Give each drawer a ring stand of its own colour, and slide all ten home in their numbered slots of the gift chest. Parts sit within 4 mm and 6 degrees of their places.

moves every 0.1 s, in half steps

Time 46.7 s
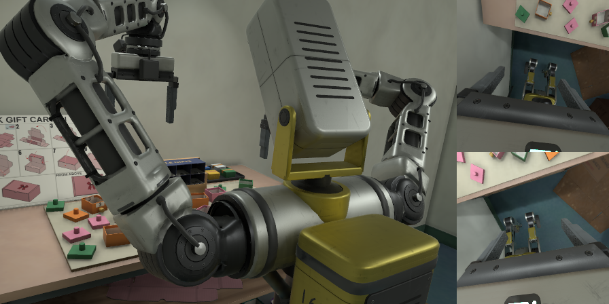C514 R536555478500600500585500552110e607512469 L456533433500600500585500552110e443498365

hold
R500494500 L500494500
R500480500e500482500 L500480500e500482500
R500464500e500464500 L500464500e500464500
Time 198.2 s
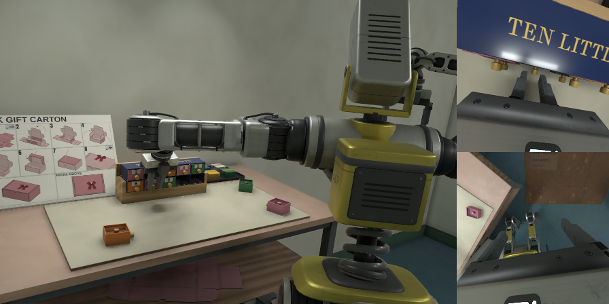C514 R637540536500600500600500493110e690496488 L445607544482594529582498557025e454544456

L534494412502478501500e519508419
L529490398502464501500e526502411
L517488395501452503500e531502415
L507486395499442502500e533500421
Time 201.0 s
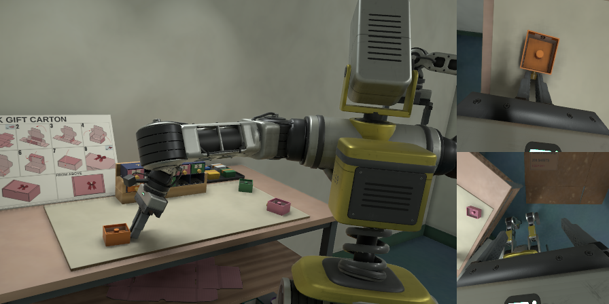C514 R637540536500600500600500493110e690496488 L443618479464591482455500590012e468541422

L500496500
L502482501
L504468506500504500500
L520462531500520500500
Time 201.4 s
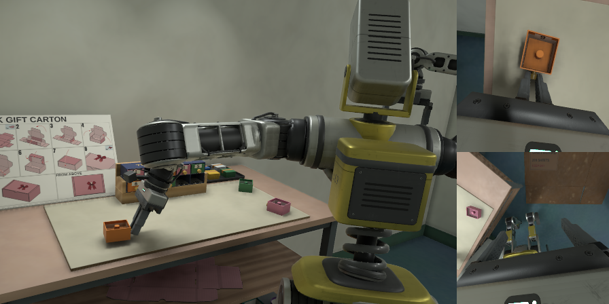C514 R637540536500600500600500493110e691496488 L443615479464591482457500590012e469540422

L536464557500536500500e486496518
L547472577500548500500e477502532
L550480586500554500500e469502546
L551488589500556500500e466502553
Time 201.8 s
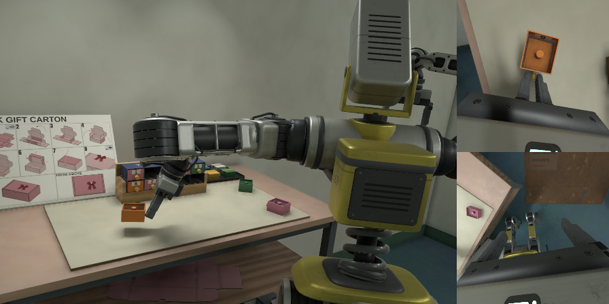C514 R637540536500600500600500493110e690496488 L452609494460591495488501599012e464540428

L553492590502556501500e468504560
L553494590502556501500e470504566
L552496591500556500500e470504572
L550498591500556500500e475506574
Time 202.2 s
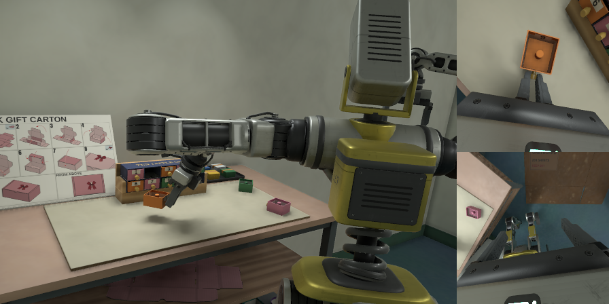C514 R637540536500600500600500493110e690496488 L463607514461591512530500595012e457540443

L550498593501556498500e480506574
L547500594501556498500e483506575
L544500595500554500500
L540502591500550500500
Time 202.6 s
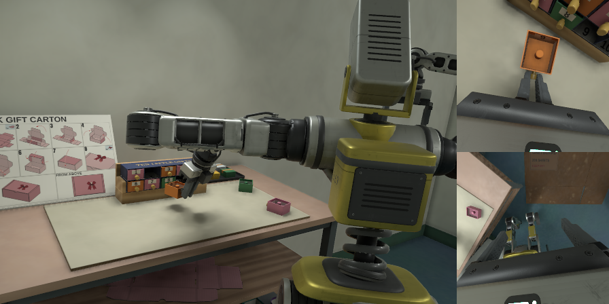C514 R637540536500600500600500493110e690496488 L473607534469591527566500575012e453541460

L532502583502544501500
L516502564503530499500
L503500542501516498500
L499500519500506500500
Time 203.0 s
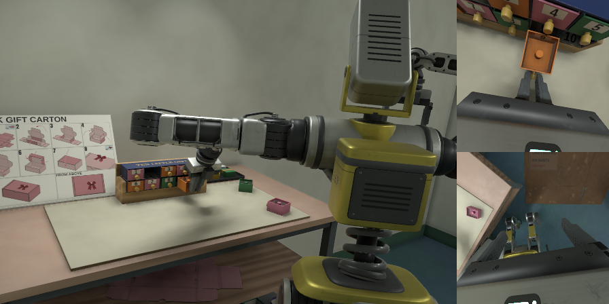C514 R637540536500600500600500493110e690496488 L477608549477591533582500557012e453542470

hold
L500500500
L500500500500500500500
hold
L497500503
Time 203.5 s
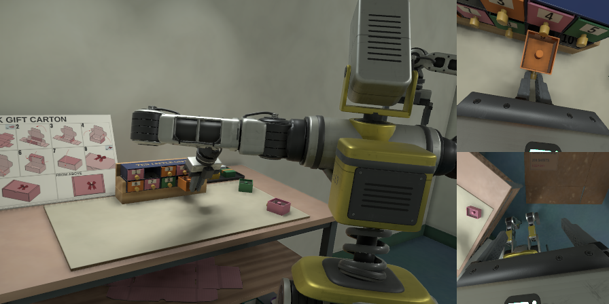C514 R637540536500600500600500493110e690496488 L477608549477591534582500557012e453542471

L493500506
L493500508
L492500510
L492500510
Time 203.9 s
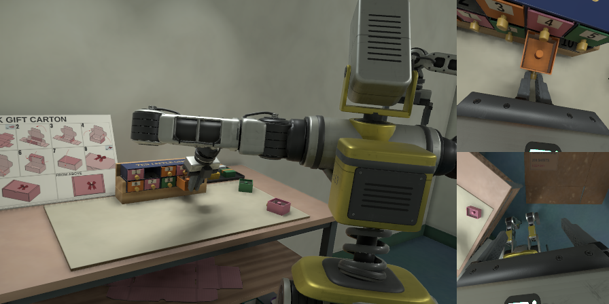C514 R637540536500600500600500493110e690496488 L476608551477591534582500557012e453542472

L494500509
L495498507
L496498505
hold
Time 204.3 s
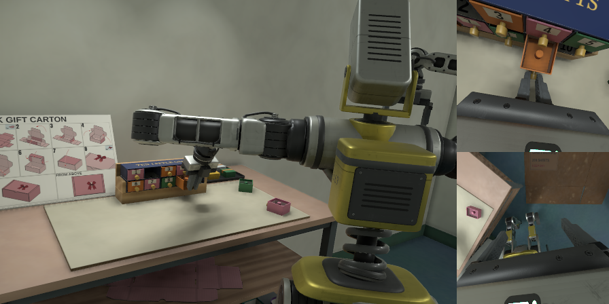C514 R637540536500600500600500493110e690496488 L475607552477591533582500557012e453542472

L500500500
hold
L498500506
L489500517
L479500531
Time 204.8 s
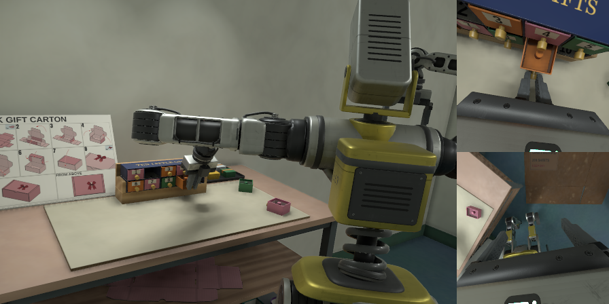C514 R637540536500600500600500493110e690496488 L474607554477591534582500557012e453542474

L474500539498502499500
L473500541
L479500531
L486500518
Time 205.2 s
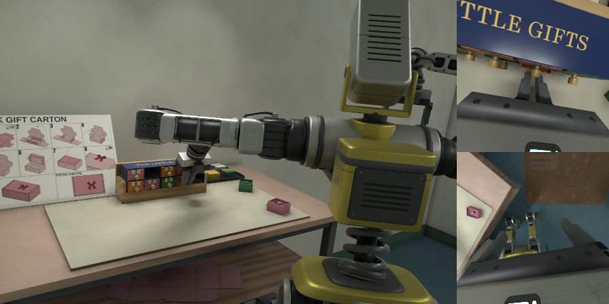C514 R637540536500600500600500493110e690496488 L468608562478592533583500556012e454542479

L491500512
L494500509
hold
L499498504502500501513
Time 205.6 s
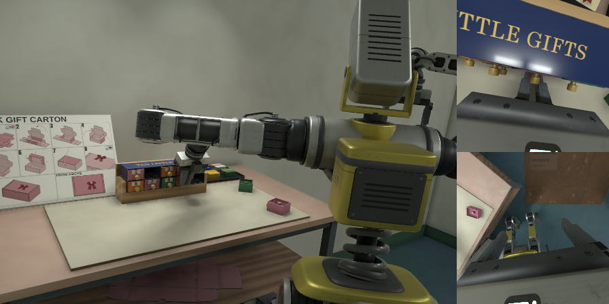C514 R637540536500600500600500493110e690496488 L467608563478592533583500556012e454543480

hold
hold
hold
hold
hold
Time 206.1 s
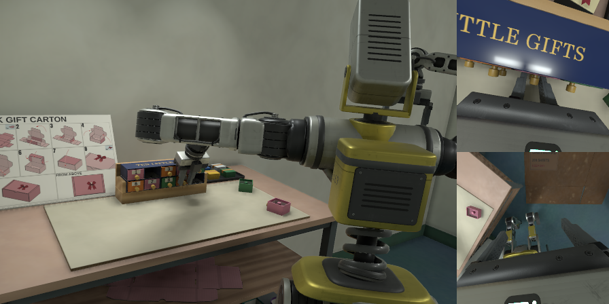C514 R637540536500600500600500493110e690496488 L467607564477591533583500556025e454543480

L511502483
L527500463498498499500
L555496448493496495500
L580492443488494491500
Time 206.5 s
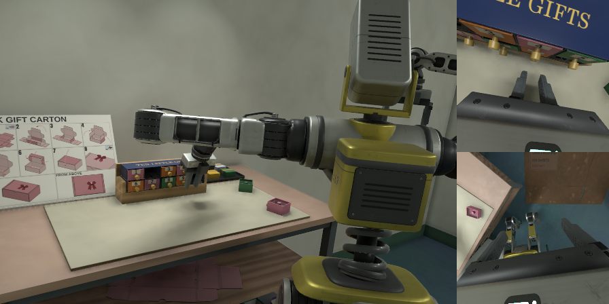C514 R637540536500600500600500493110e690496488 L476607556479593530582500558025e453542477

L601490451482492486500
L610488466475490482500
Re499500502 L617486481472488478500e519496583
L617486492468486477500
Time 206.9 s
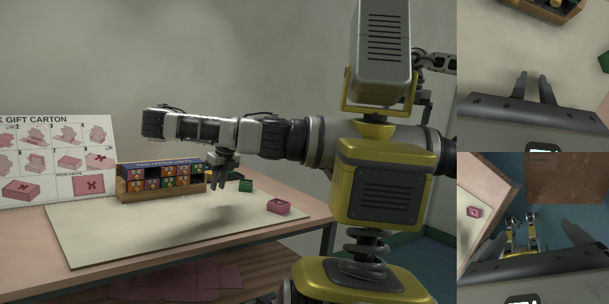C514 R637540536500600500600500493110e690496488 L500604549490599512577500564025e455542488

L615486502469484475500
L616490507469484471500
L615492513469484469500
L614496517470484467500e546504574
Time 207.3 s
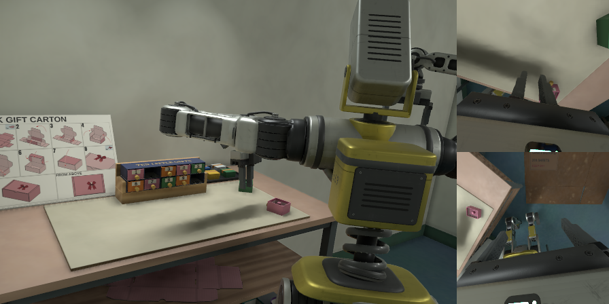C514 R637540536500600500600500493110e691496488 L524602551512599488568500573025e464542507

L609506519472484468500
L597516521475486471500
L565524515485490479500
L533526509494494489500
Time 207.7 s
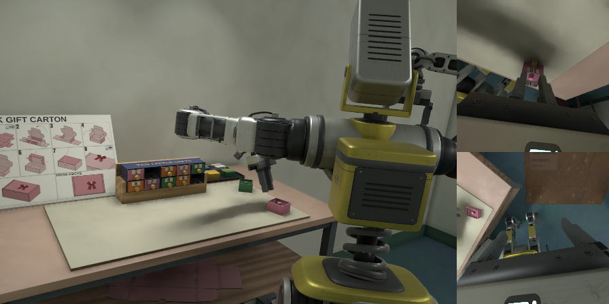C514 R637540536500600500600500493110e691496488 L542606555531592475562500579025e473546519

L511518504498498495500
hold
hold
hold
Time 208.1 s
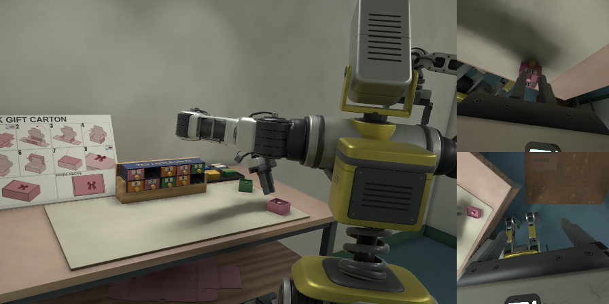C514 R637540536500600500600500493110e691496488 L543607555532591475561500579025e474547519

L499512497
L498528495
L498540495
L497542497500502500500
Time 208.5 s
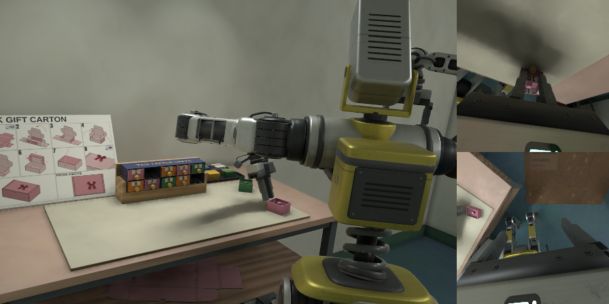C514 R637540536500600500600500493110e691496488 L542614555532591475562500579025e474549519

L499534497
L498522499
L500512500
L500506500500500500475
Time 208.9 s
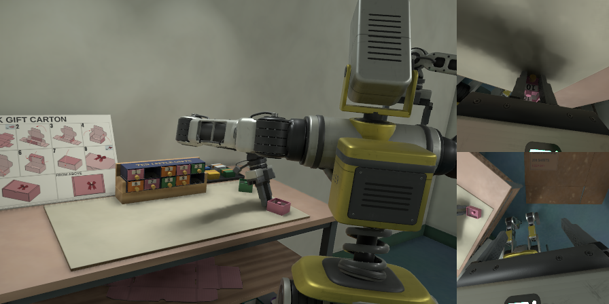C514 R637540536500600500600500493110e691496488 L542618554532591475562500578025e474551519

L500504500
hold
hold
L500498500
L498484499502496501500
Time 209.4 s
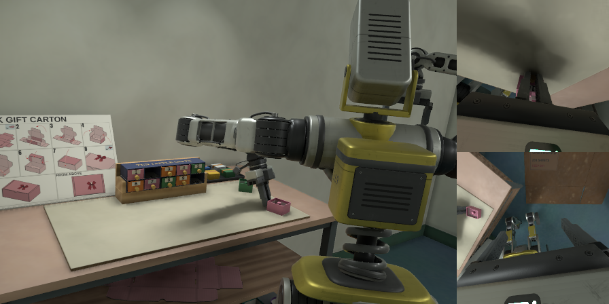C514 R637540536500600500600500493110e691496488 L542618554532591475562500579012e474551519

L494466500502490501500
L478460500500464500500
L462466498498436499500
L452476496500422500500e443478426
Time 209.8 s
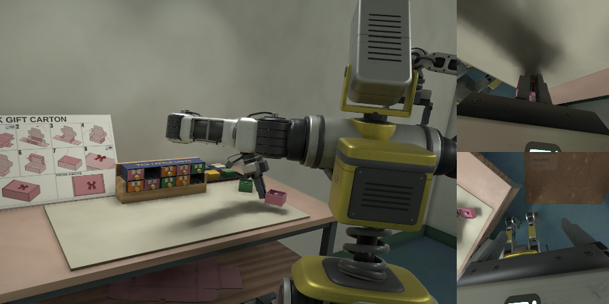C514 R637540536500600500600500493110e691496488 L536610554538592487532500595012e468548512

L451482498500420500500e451478427
L451488498500418500500
L451492498500418500500
L449494497500418500500
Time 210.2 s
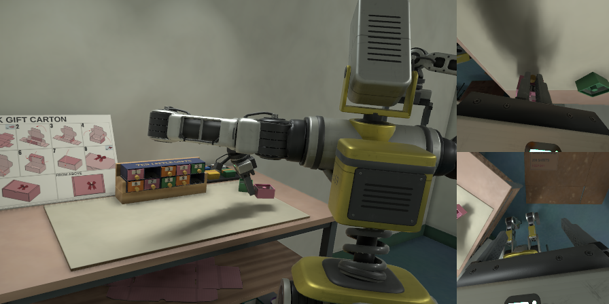C514 R637540536500600500600500493110e690496488 L526608553538592512472499596012e458545496

L449496497498416499500
L449498497498416499500
L449498499500418500500
L450496502500418500500
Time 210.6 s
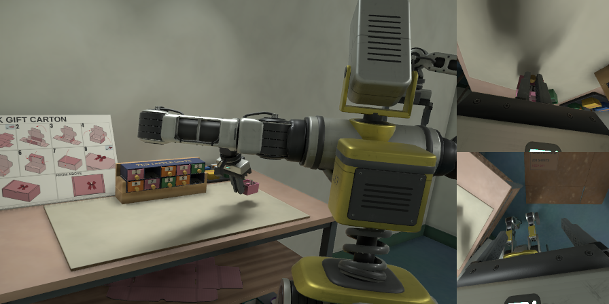C514 R637540536500600500600500493110e690496488 L515607553525591532422500562012e455543483

L448498501500416500500
L447500503500416500500
L447500503500416500500
L447500505500416500500
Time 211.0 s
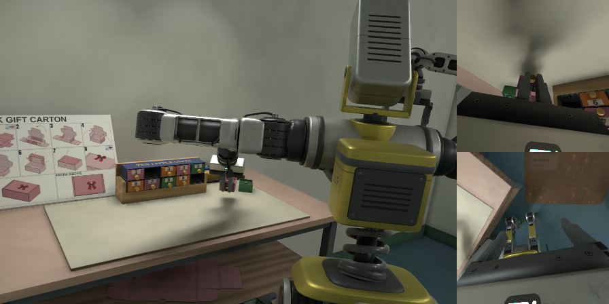C514 R637540536500600500600500493110e690496488 L503607553502591540400500505012e454543479

L446502507500416500500
L445502509500420500500
L448502512500428500500
L458502514500448500500
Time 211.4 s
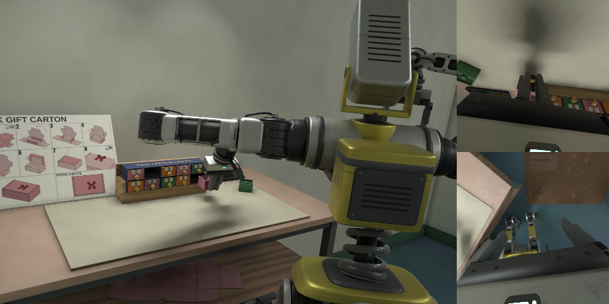C514 R637540536500600500600500493110e690496488 L492607556480591535412500452012e455544483

L471500514500470500500
L486500509500486500500
hold
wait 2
L497500501
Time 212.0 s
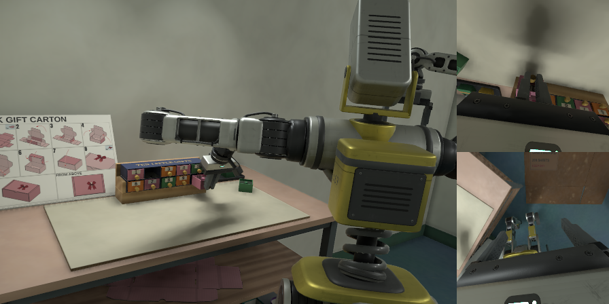C514 R637540536500600500600500493110e690496488 L489607557477591533418500443012e455544486

L496500505
L494500509
L494500510
L492500510e502494507
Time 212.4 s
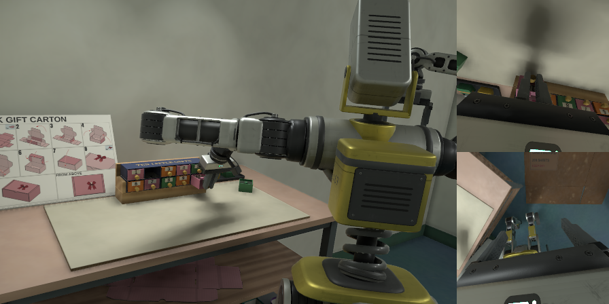C514 R637540536500600500600500493110e690496488 L488608559477591533418500443012e455544486

L494500509
L494500509
hold
hold
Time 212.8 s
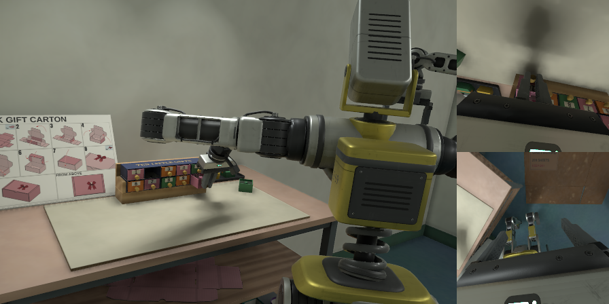C514 R637540536500600500600500493110e691496488 L487608560477591533417500444012e455544487

L499500502
L490500513
L482500529
L474500539
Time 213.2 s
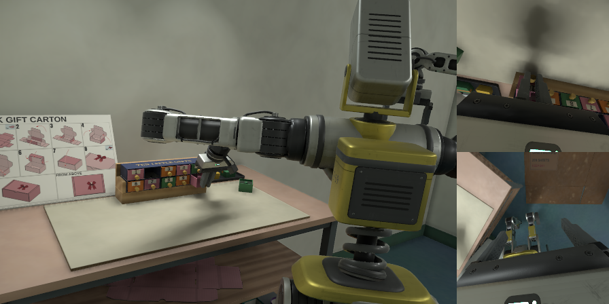C514 R637540536500600500600500493110e691496488 L485608563477592533417500444012e456544488

L473500541
L479498532
L485498522
L490500515
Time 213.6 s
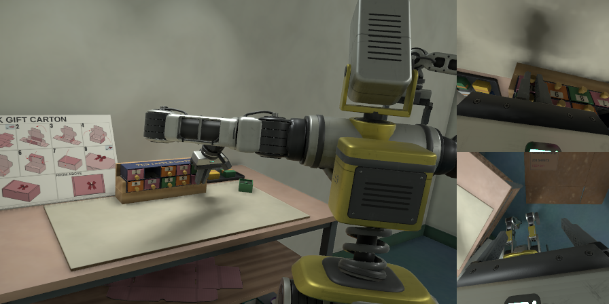C514 R637540536500600500600500493110e691496488 L480608570477592533417500444012e457544491

L494500510
L496500505
L497500503500500500513
hold
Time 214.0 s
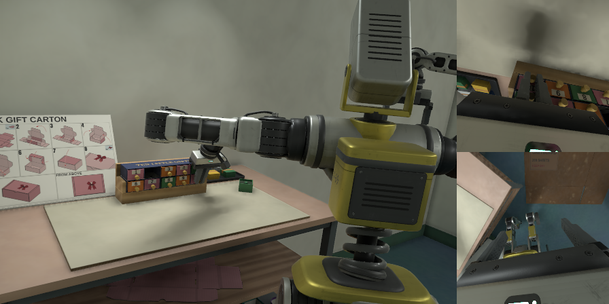C514 R637540536500600500600500493110e691496488 L479608571478592533417500444013e457544492

L499500502501500503500
hold
hold
hold
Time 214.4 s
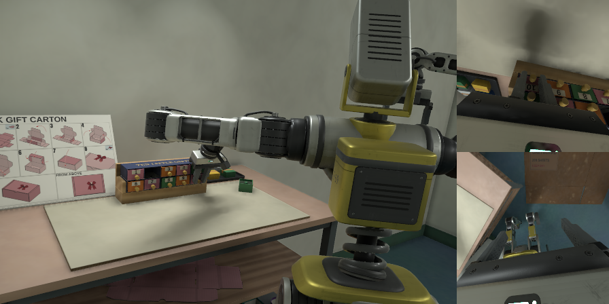C514 R637540536500600500600500493110e691496488 L479608572476591533417499444025e457544492

L511500483
L530498467499502497500
L563494467495510496500
L591488482488520493500e509496532
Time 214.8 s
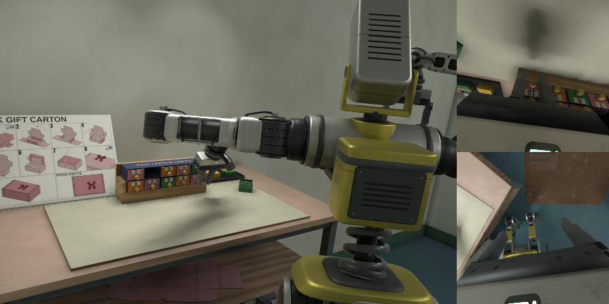C514 R637540536500600500600500493110e691496488 L486607567479592533415500447025e457544491

L599484522482530491500e527496569
L593482560480536492500e544498595
L584486582478536491500e561498608
L578488593478536491500
